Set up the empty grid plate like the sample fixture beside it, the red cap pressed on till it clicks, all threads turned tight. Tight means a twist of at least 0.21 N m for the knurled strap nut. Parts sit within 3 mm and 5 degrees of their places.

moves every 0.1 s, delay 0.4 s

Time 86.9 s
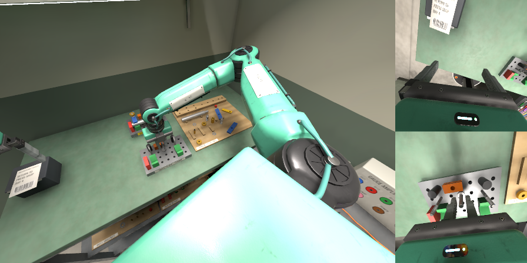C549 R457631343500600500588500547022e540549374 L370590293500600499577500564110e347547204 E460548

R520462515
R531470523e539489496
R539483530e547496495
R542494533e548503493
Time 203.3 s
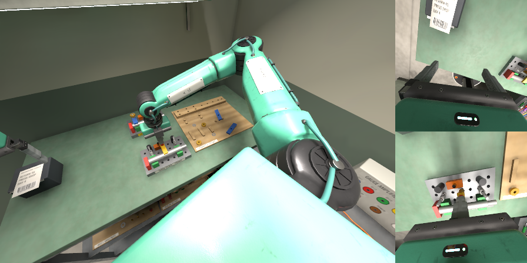C549 R455624344499600501588500547000e539542375 L369592293500600500577500564110e346549205 E460548

R502505500
R501498499
R501492499
R501490499
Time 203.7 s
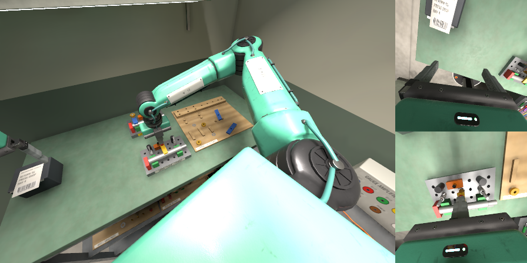C549 R455624344499600501588500547000e539542375 L369592294500600500577500564110e346549205 E460548

R502493498
hold
hold
hold
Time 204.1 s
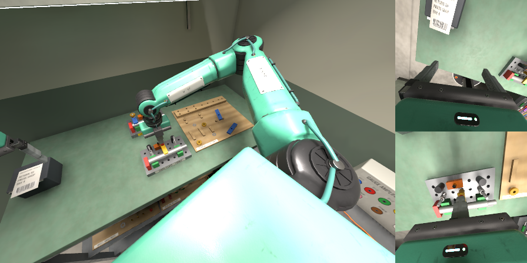C549 R456622343500600500588500547000e541541373 L370592293500600499577500564110e347548203 E460548

hold
R507493502500500500536
R514487505500501500500
R524487509500505500500
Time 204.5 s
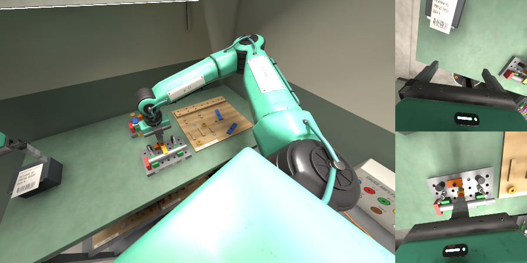C549 R456621343500600500588500547000e541541373 L370592293500600500577500564110e347548204 E460548

R532491512500510500500
R540495517500515500500e544500496
R544497519500518500500e549501493
R548498520500518500500e554506490
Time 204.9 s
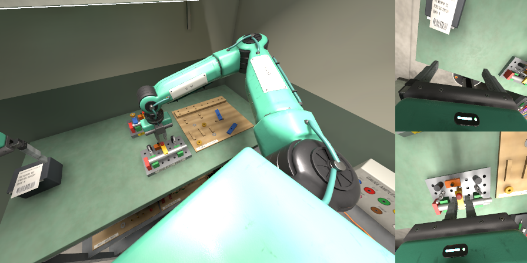C549 R460618345500600500589500546036e548540373 L370592293500600500577500564110e347548204 E460548

R550499520500517500500e556511487
R552500520500517500500e555513483
R551500521500517499500e553513480
R551499521500517499500e550515477
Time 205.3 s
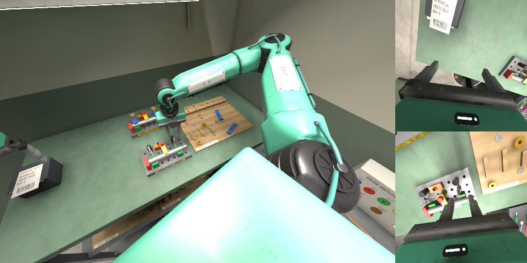C549 R476616352499600500597501526036e569541370 L370592293500600500577500564110e347548204 E460548

R550499521500516499500e550515474
R551499521500516500500
R550500521500517500500
R551499521500517499500
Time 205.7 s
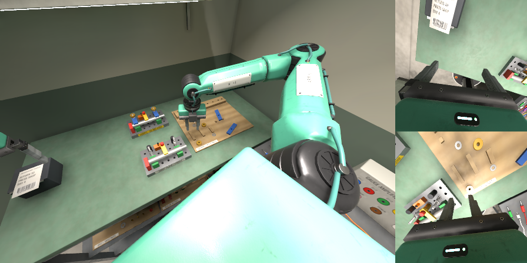C549 R497616361499600500600501501036e592547361 L370592293500600500577500564110e347548204 E460548

R550500520500517499500
R548502519501517499500
R546506519501517499500
R541514517500516499500
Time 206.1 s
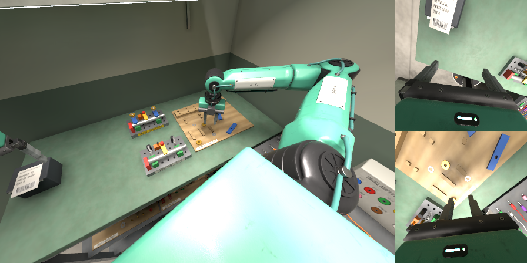C549 R518616370499600500597501477036e611555347 L370592293500600500577500564110e347548204 E460548

R535522514500514500500
R526530510501508500500
R518534506
R509528502
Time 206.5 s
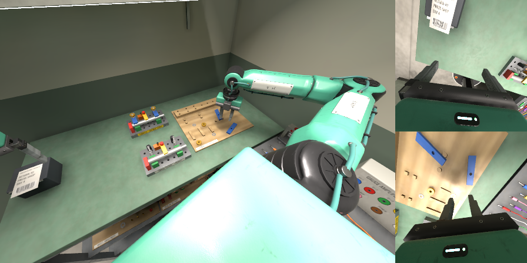C549 R538618379500600500589500454036e622562335 L370592293500600500577500564110e346548204 E460548

R503518500
R500508499e498501502
Re498503502
R500498499500500500500
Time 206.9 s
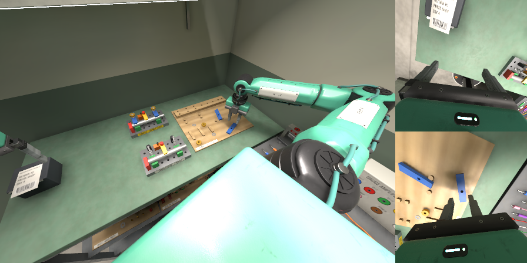C549 R548631383500600500584500445036e625563331 L369592293500600499577500564110e346548204 E460548

hold
hold
hold
hold
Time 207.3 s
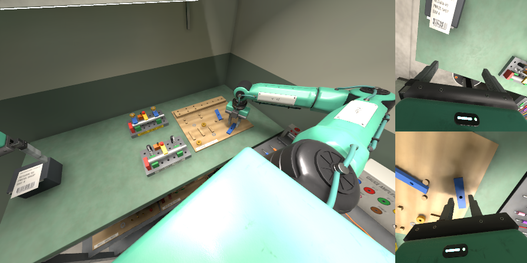C549 R548635383500600500584501445036e625564331 L370592293500600499577500564110e346548204 E460548

hold
hold
hold
R499499498
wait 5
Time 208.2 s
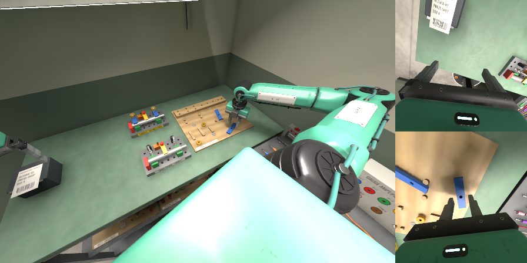C549 R548635383500600500584500445036e625563332 L370592293500600499577500564110e346548204 E460548

hold
R500504500500503500500
R500510500500505500500
R500515500500504500500
R500516500500502500500
R500514499
R500509499
hold
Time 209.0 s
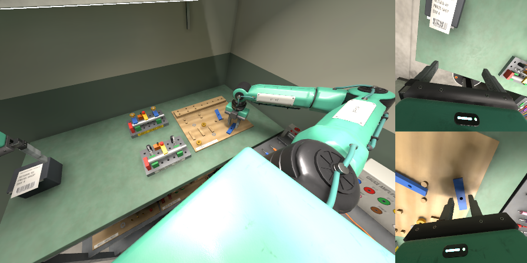C549 R548639383500600500581500441036e624563333 L370592293500600499577500564110e346548204 E460548

R500500499
hold
hold
hold
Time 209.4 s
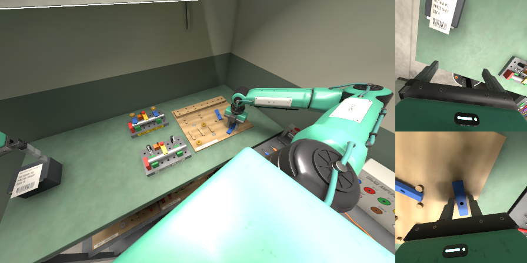C549 R548643383500600500581500441036e623562334 L370592293500600499577500564110e346548204 E460548

R500499499501500500464
hold
hold
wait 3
R500493498
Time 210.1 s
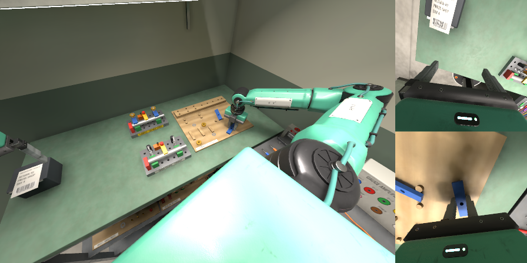C549 R548643383500600500581500441023e623562334 L370592293500600499577500564110e346548204 E460548

R500483498
R497468498
R494455496
R487450493500503500500
R480453489500508500500
R473462486500513500500
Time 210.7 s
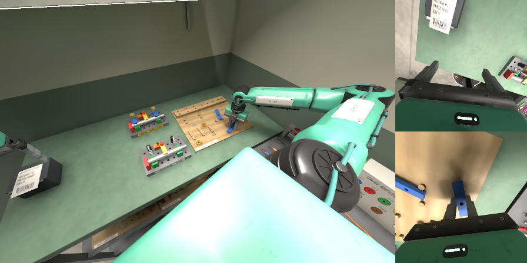C549 R548637383500600501581501441023e624563332 L370592293500600499577500564110e346548204 E460548

R469473484499519500500
R465483483499524500500
R461491481500526500500
R457495478500525500500
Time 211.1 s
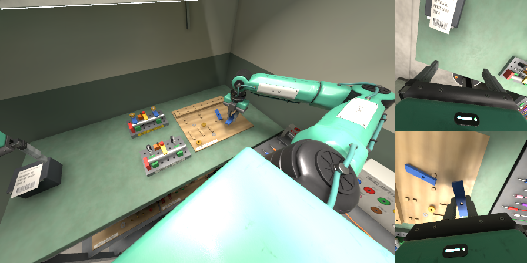C549 R540619380500600501574501433023e622561335 L369592293500600499577500564110e346548204 E460548

R455497477500525500500
R454498477500525501500e465482530
R454499477501526501500
R455498477501526501500
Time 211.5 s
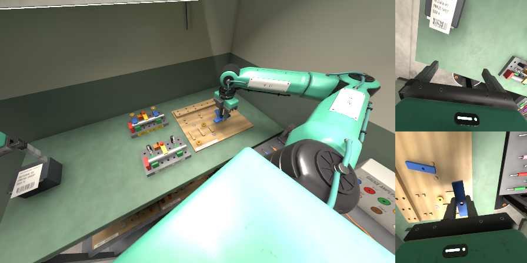C549 R524614372500600500546500411023e613556345 L370592293500600499577500564110e346548204 E460548

R455499477500525500500
R455498478500525500500e451484526
R454499478500526501500e448485523
R454498477500526501500e447487520
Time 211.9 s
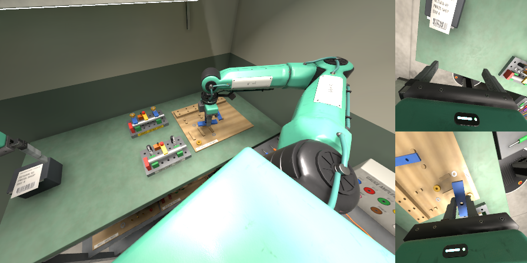C549 R505614363500600500511500401023e598550358 L370592293500600499577500564110e347548204 E460548

R455498477500525501500e447490517
R455498477500525501500e446491514
R455498477500526501500e443491510
R456499477500526500500e443491507
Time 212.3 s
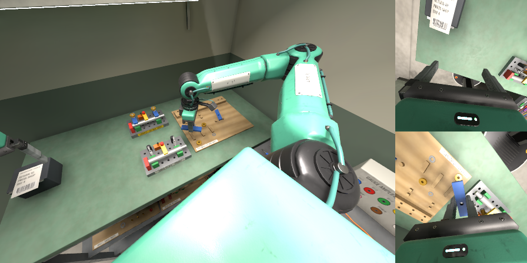C549 R486614354500600500475500403023e577544368 L370592293500600499577500564110e347548204 E460548

R457499479500525500500
R459499480500525501500
R464500481501526501500
R469500483501523501500
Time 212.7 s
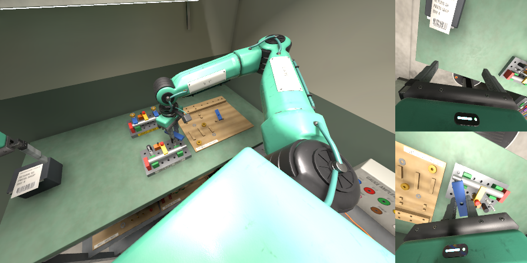C549 R467614345500600500441500419023e554540372 L370592293500600499577500564110e347548204 E460548

R472502485500517501500
R477504489500510500500
R485506492500505500500e479501497
R493505496
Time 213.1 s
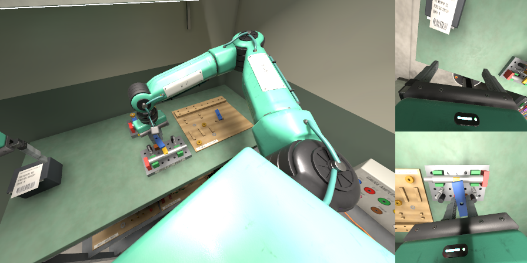C549 R452615337500600500417500444023e535538373 L370592293500600499577500564110e347548204 E460548

R499502498
hold
hold
hold
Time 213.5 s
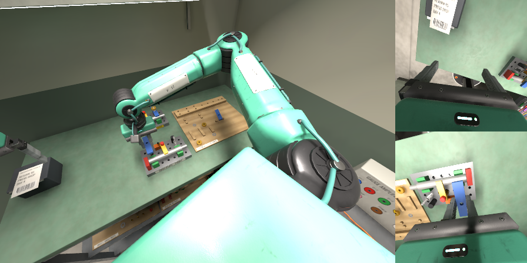C549 R444617334500600500412500453023e526538371 L370592293500600499577500564110e347548204 E460548

hold
hold
R502499501
hold
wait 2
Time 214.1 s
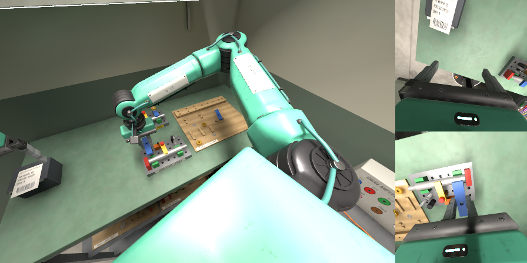C549 R444617334500600500412500453023e526539371 L370592293500600500577500564110e347548204 E460548

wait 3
R501503499
R501507498500499500500
R501508498
R501506499
R501507500
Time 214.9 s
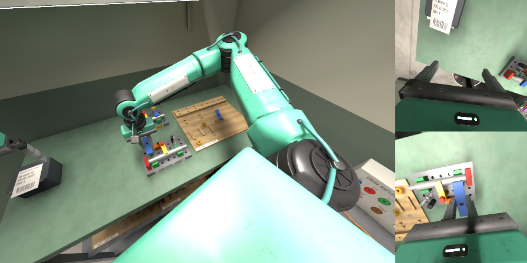C549 R444618334500600500412500453023e526539372 L370592293500600500577500564110e347548204 E460548

R501509500
R501514499
R501516499
R501514499
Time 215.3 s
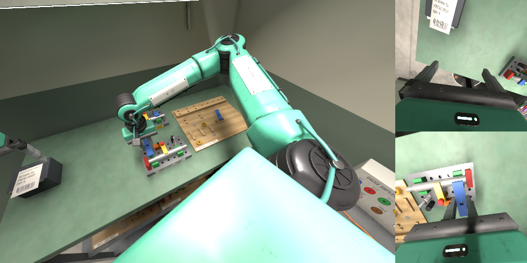C549 R444621334500600500412500452023e526541372 L370592293500600500577500564110e347548204 E460548

R501508499
R501503499
hold
hold
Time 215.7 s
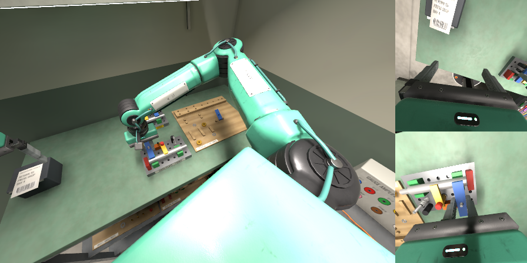C549 R444627334500600500412500452023e524545372 L370592293500600500577500564110e347548204 E460548

R501500500500500500513
hold
hold
R501499499
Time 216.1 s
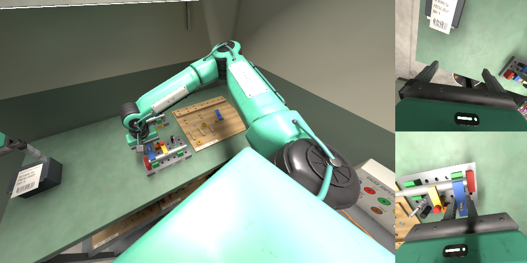C549 R444629334500600500412500452023e524545372 L370592293500600500577500564110e347548204 E460548

R501494499
R502484500
R505472503e510484500
R511462509e519479500
R520461518501501499500
